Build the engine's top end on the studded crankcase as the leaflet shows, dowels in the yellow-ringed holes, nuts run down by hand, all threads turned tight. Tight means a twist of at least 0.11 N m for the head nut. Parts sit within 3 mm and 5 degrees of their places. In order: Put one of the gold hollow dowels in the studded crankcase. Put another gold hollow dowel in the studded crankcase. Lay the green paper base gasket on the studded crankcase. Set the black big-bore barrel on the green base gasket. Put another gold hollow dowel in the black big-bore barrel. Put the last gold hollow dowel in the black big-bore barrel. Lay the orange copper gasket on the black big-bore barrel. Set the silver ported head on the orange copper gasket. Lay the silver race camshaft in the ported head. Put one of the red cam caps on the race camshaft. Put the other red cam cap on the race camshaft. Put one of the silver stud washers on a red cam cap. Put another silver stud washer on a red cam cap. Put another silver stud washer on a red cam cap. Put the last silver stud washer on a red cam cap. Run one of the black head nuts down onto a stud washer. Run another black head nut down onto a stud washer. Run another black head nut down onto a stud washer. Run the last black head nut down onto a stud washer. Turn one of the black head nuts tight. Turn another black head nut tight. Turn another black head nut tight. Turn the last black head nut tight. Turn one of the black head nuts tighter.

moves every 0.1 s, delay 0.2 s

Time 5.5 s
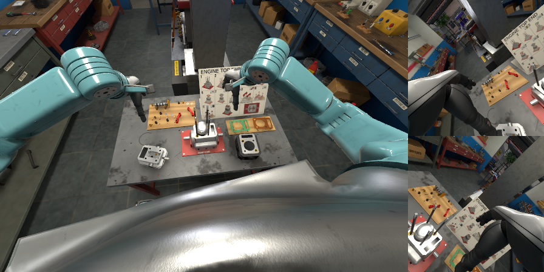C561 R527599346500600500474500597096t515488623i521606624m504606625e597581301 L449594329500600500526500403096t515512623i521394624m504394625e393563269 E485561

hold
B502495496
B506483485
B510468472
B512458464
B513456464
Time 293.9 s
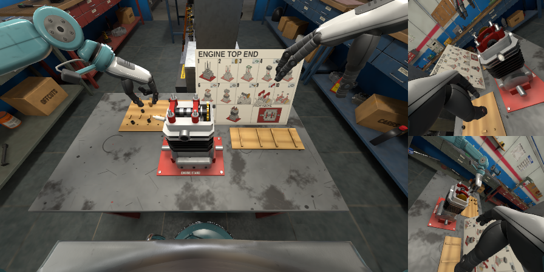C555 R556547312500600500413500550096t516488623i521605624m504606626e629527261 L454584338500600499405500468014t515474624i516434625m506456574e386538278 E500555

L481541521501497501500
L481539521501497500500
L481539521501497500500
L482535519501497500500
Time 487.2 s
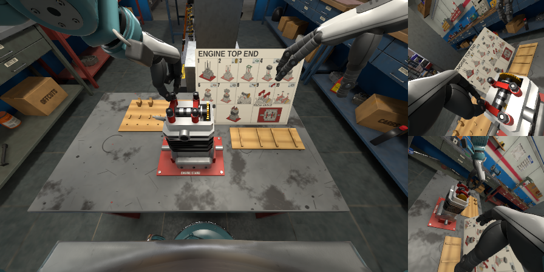C555 R556546312500600500413500550096t516488623i521605624m504606626e629527261 L482558319501600500454500411003t515467624i515439626m507457574e399509281 E500555

Lt501493498i502509497
Lt502480492i504522491m500500497
Lt504469485i507533483
Lt504468484i507533482m500500497
Lt504468484i507533482m500500497
Lm500500497
Lm500500497
Lm500500497
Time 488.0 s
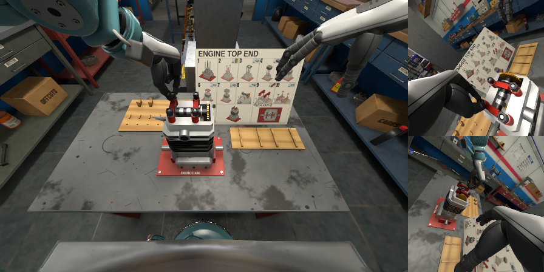C555 R556546312500600500413500550096t516488623i521605624m504606626e629527261 L482558319501600500454500411000t515464624i516442625m507457571e399509281 E500555

hold
Lm500500497
L500500500500503500500
L500500500500509500500m500500497
L500500500500512500500
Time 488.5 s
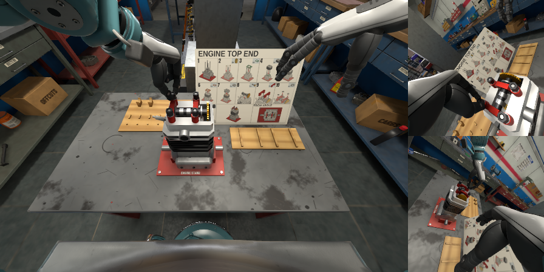C555 R556546312500600500413500550096t516488623i521605624m504606626e629527261 L482558319501600500454500411000t515464624i516442625m507456566e399509281 E500555

L500500500500513500500e494505498
L501500500500514500500m500499499
L501500500500514500500
L501500500500514500500
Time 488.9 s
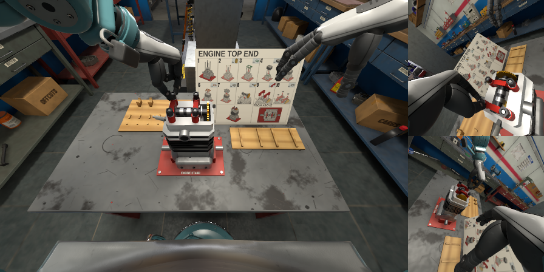C555 R556546312500600500413500550096t516488623i521605624m504606626e629527261 L482558319500600500441500420000t517464624i516442625m507456564e396511280 E500555

L501500499500514500500
L502500499500514500500
L502500499499514500500t498469484
L502500499499511500500
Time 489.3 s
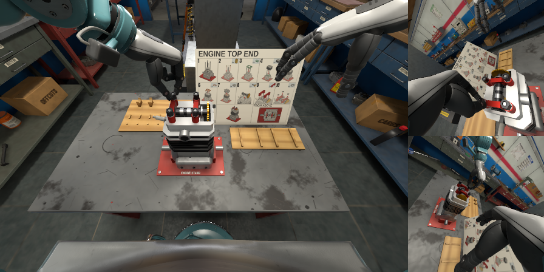C555 R556546312500600500413500550096t516488623i521605624m504606626e629527261 L482558320500600500424500435000t521463624i516442625m507455563e394515280 E500555

hold
Lt495469484
hold
hold
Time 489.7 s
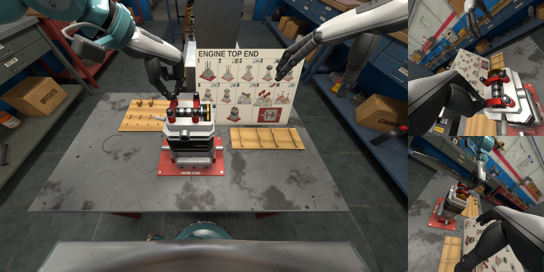C555 R556546312500600500413500550096t516488623i521605624m504606626e629527261 L482558320500600500417500445000t522463624i516442625m507455563e394517281 E500555

L502499498500505500500t494469484i507534481
L502499498500508500500
hold
Lt493469484
hold
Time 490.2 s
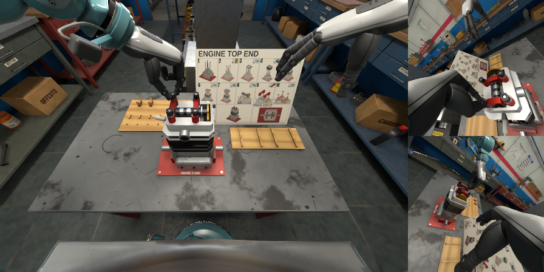C555 R556546312500600500413500550096t516488623i521605624m504606626e629527261 L482558320500600500414500449000t522463624i516442625m507455563e394518281 E500555

hold
L500500500500500500500t492469484
hold
Lt491469484
hold
Lt494481492i504522490
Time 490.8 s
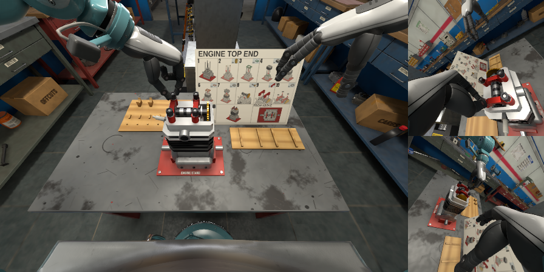C555 R556546312500600500413500550096t516488623i521605624m504606626e629527261 L482558320500600500414500449000t522464624i517441625m507455563e394518281 E500555

Lt499497499i501504499
Lt500501500i500499500
L501500499t499501500i499499500
Lt498501500i499498500
Lt499502500i500498500
Lt497506500i499495500m500500502
Lt494506500m500500504
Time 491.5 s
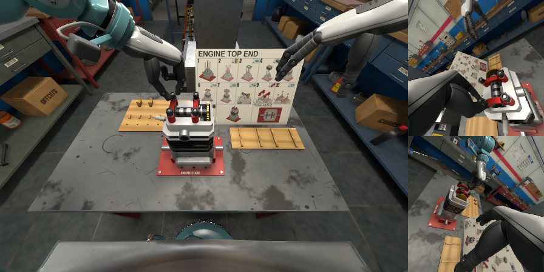C555 R556546312500600500413500550096t516488623i521605624m504606626e629527261 L482558320500600500413500450004t522466624i515438626m507455563e394518282 E500555

Lt494505500i500498500m500503506
Lt496502501m499501507
Lm499500504
Lt499499500m499499504
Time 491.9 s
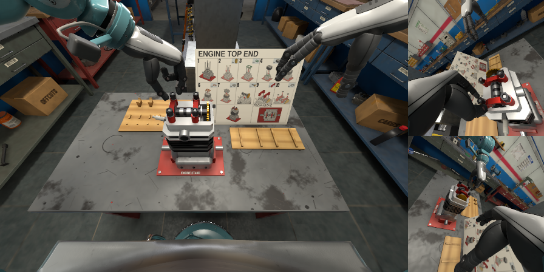C555 R556546312500600500413500550096t516488623i521605624m504606626e629527261 L482558320500600500413500450011t517472624i515434626m507457568e394518282 E500555

hold
hold
L500497499500501500500m500500502
L501490498500503500500
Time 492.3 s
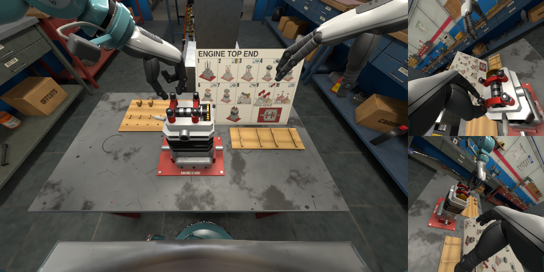C555 R556546312500600500413500550096t516488623i521605624m504606626e629527261 L482558320500600500413500450011t516471624i516435626m506457572e394518282 E500555

L504486497500505500500
L508487493500506500500
L514491486500506500500
L524495476500507500500
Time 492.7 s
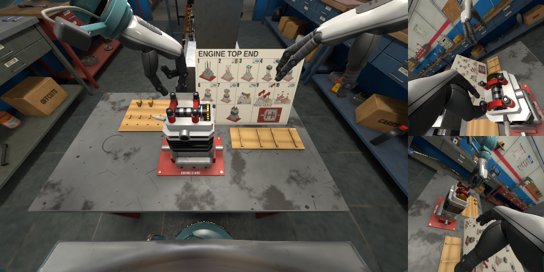C555 R556546312500600500413500550096t516488623i521605624m504606626e629527261 L484553318500600500410500456010t516471624i516435626m506457574e395517282 E500555

L529499472500508500500
L526501474500507500500e514490506
L519504481500505500500
L510508490500503500500
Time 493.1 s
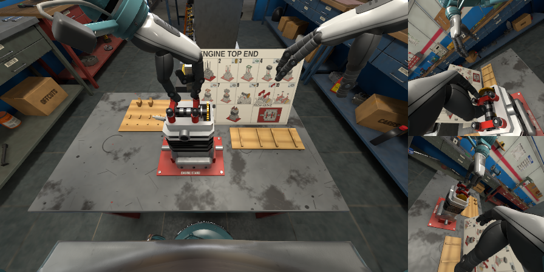C555 R556546312500600500413500550096t516488623i521605624m504606626e629527261 L494552308500600500406500465010t516471624i516435626m506457574e401513285 E500555

L503512497
L500513500
L500510500
L500505500
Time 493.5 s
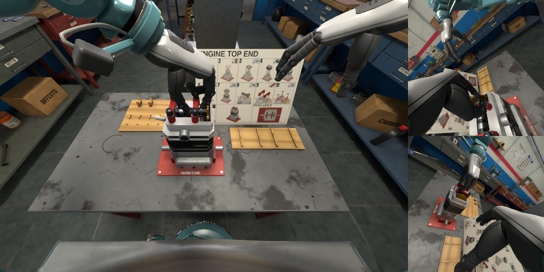C555 R556546312500600500413500550096t516488623i521605624m504606626e629527261 L497556305500600500405500468010t516471624i516435626m506457574e403513286 E500555

hold
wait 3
Lt499496500i500505500
Li500506500
Li500506500
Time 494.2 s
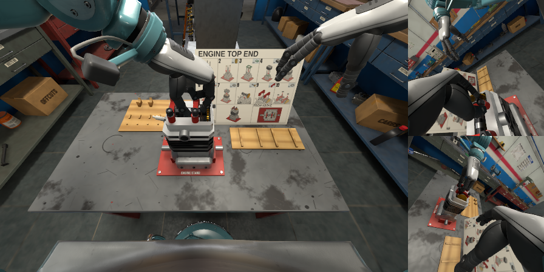C555 R556546312500600500413500550096t516488623i521605624m504606626e629527261 L497558305500600500405500468010t516471624i516435626m506457574e403515287 E500555

Lt500496500i500506500
Lt500496500i500506500
Lt500501500i500503499
Lt501490497i502513495m500500499
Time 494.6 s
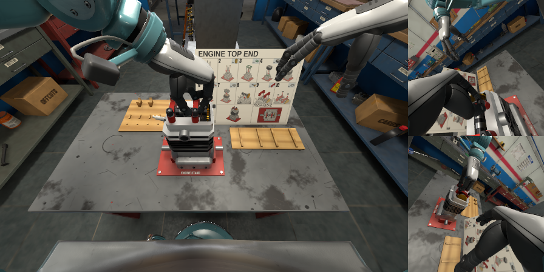C555 R556546312500600500413500550096t516488623i521605624m504606626e629527261 L497558305500600500405500468004t515468624i516440626m506457574e403515287 E500555

Lt503477491i505525488m500500497
Lt504466483i507534480
Li507533481m500500497
Lt504467484i507534481m500500497
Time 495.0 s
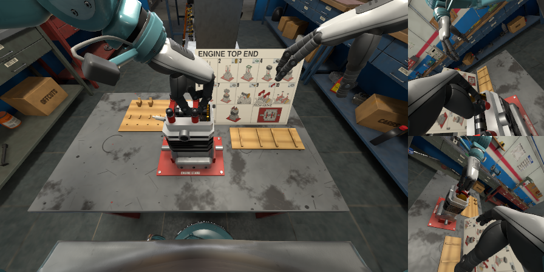C555 R556546312500600500413500550096t516488623i521605624m504606626e629527261 L497558305500600500405500468001t515466624i516443625m506457572e403515287 E500555

Lm500500497
Lm500500497
hold
Lm500500497
hold
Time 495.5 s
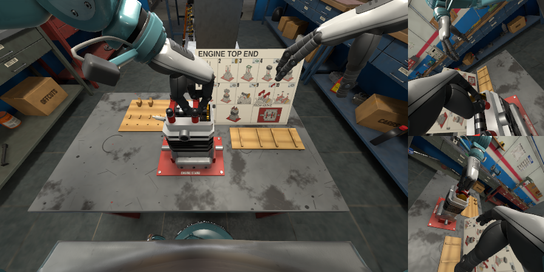C555 R556546312500600500413500550096t516488623i521605624m504606626e629527261 L497558305500600500405500468000t515465624i516443625m506456567e403515287 E500555

hold
L500499500500506500500m500500497
L500499500500512500500
L500500500500514500500
L500500499500514500500m500499499
L500500499500514500500
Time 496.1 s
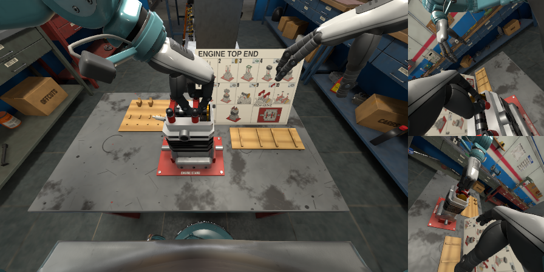C555 R556546312500600500413500550096t516488623i521605624m504606626e629527261 L497558305500600500402500479001t516465624i516443625m506456564e403518288 E500555

L500500499500514500500
L500500499499514501500
L500499499499514501500
L500500498500514500500e507504505
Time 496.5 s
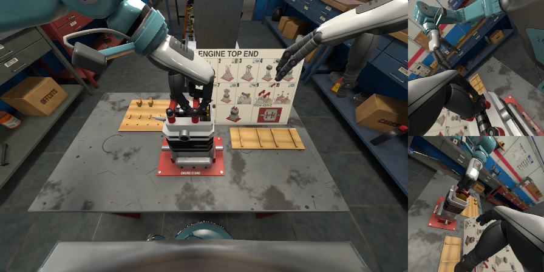C555 R556546312500600500413500550096t516488623i521605624m504606626e629527261 L497558305501600501400501496001t519465624i516443625m506455563e404521290 E500555

L500500498500513500500t497468485
L500499498500508500500
hold
hold
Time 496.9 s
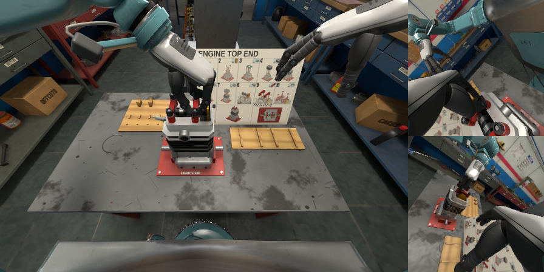C555 R556546312500600500413500550096t516488623i521605624m504606626e629527261 L497558305501600501401500516001t521465624i516443626m506455563e406523292 E500555

L500500498500505501500
L500500497500510501500t495468484i507535480
L500500497499512500500
L500500498499511500500
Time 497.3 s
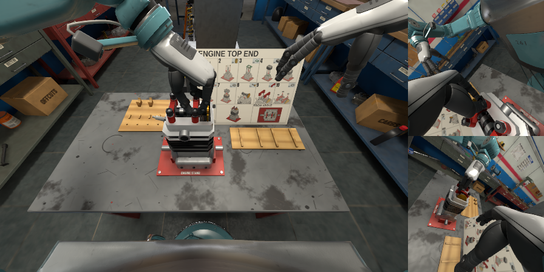C555 R556546312500600500413500550096t516488623i521605624m504606626e629527261 L497558305500600501403500523001t521465624i516443626m506455563e408524293 E500555

L500500498500507501500
L500500497500503501500t493469484
hold
hold
